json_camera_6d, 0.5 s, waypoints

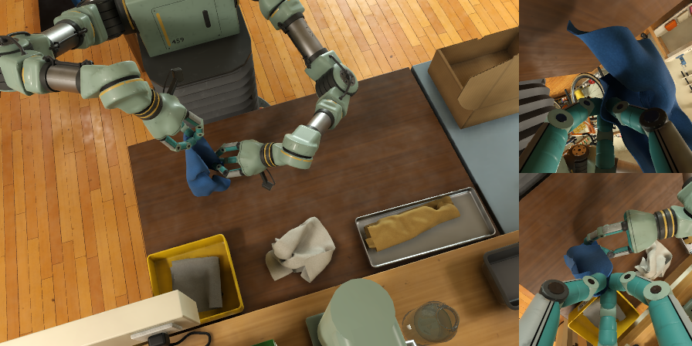R -151 -83 960, 39 30 87, 57 67 -48, 2, tips 0 -7 145, 7 7 146, -6 7 146. L -108 -29 1138, -83 9 54, -16 90 -39, 2, tips 0 9 149, 8 -5 149, -7 -4 149. Base. Camera 1953, -7 -41 -91
{"right": {"position": [-0.151, -0.083, 0.960], "rotation": [0.723, -0.685, -0.092, 0.569, 0.665, -0.484], "gripper": 0.002, "thumb": [0.000, -0.007, 0.145], "index": [0.007, 0.007, 0.146], "middle": [-0.006, 0.007, 0.146]}, "left": {"position": [-0.108, -0.029, 1.138], "rotation": [0.528, 0.416, 0.740, -0.160, 0.905, -0.395], "gripper": 0.002, "thumb": [0.000, 0.009, 0.149], "index": [0.008, -0.005, 0.149], "middle": [-0.007, -0.004, 0.149]}, "base": [0.000, 0.000, 0.000]}

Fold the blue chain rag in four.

{"right": {"position": [-0.151, -0.083, 0.959], "rotation": [0.720, -0.688, -0.090, 0.572, 0.662, -0.484], "gripper": 0.000, "thumb": [0.000, 0.004, 0.139], "index": [0.002, 0.001, 0.143], "middle": [-0.003, 0.002, 0.143]}, "left": {"position": [-0.109, -0.025, 1.136], "rotation": [0.528, 0.415, 0.741, -0.152, 0.904, -0.399], "gripper": 0.034, "thumb": [0.000, -0.019, 0.131], "index": [-0.025, 0.015, 0.121], "middle": [0.026, 0.015, 0.122]}, "base": [0.000, 0.000, 0.000]}
